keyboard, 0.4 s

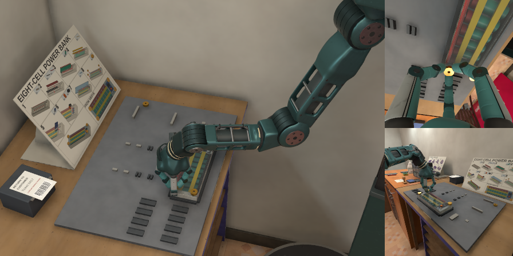R -56 1209 1034, 1 100 -1, 88 -1 -47, 16, tips 0 -17 152, 14 8 151, -14 8 151. Base. Camera 1267, 0 68 73, 100 0 0

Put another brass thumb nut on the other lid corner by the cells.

> a1 r1 e51 x15 middle 0 -1 0
